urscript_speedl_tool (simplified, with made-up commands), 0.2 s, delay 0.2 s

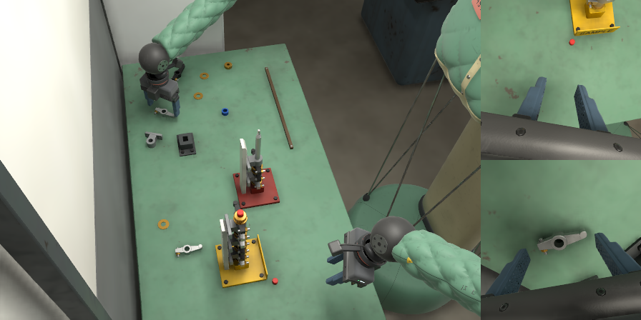R -246 1182 1041, 0 100 0, 89 0 -46, 90. L 210 1042 428, -41 91 7, 15 0 99, 40. Base. Camera 1981, 0 82 58, 100 0 0

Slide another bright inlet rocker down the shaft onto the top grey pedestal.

right: speedl(in_tool([0.003, 0.005, 0.016, -0.01, 0.01, -0.04]), a=5)
right: rq_move(47)
left: speedl(in_tool([0.000, 0.000, 0.000, 0.00, 0.00, 0.00]), a=5)
left: rq_move(162)
set_base([0.000, 0.000, 0.00])
